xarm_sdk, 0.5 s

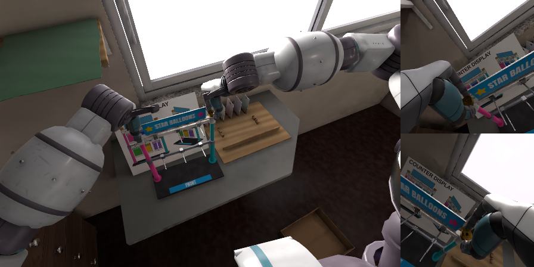R 654 150 339, -1 1 -100, 98 22 -1, 11, tips 19 35 152, 23 78 154, 9 55 86. L 616 430 341, -1 2 -100, -99 -17 1, 10, tips 24 -36 153, 23 -78 154, 9 -54 86. Base. Camera 132 279 865, 63 -9 -77, -20 -98 -5
right.set_servo_cartesian([654.2, 150.0, 339.3, -179.5, -0.7, 102.7])
right.set_gripper_position(78)
right.move_thumb(19.5, 35.1, 152.4)
right.move_index(23.5, 78.1, 154.5)
right.move_middle(8.8, 54.8, 85.9)
left.set_servo_cartesian([616.3, 430.4, 341.2, 179.3, 1.1, -80.4])
left.set_gripper_position(71)
left.move_thumb(23.6, -35.8, 153.1)
left.move_index(23.4, -78.5, 154.3)
left.move_middle(8.9, -53.9, 86.3)
base.move(0.0, 0.0, 0.0)

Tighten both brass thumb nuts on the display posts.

right.set_servo_cartesian([655.4, 150.9, 340.2, -179.8, 0.0, 101.1])
right.set_gripper_position(89)
right.move_thumb(20.3, 34.3, 152.9)
right.move_index(23.5, 78.8, 154.5)
right.move_middle(8.8, 54.7, 87.4)
left.set_servo_cartesian([617.4, 432.1, 341.6, 179.8, 0.1, -81.7])
left.set_gripper_position(84)
left.move_thumb(23.5, -33.9, 153.5)
left.move_index(23.4, -79.2, 154.3)
left.move_middle(8.9, -53.9, 87.7)
base.move(0.1, -0.1, 0.0)
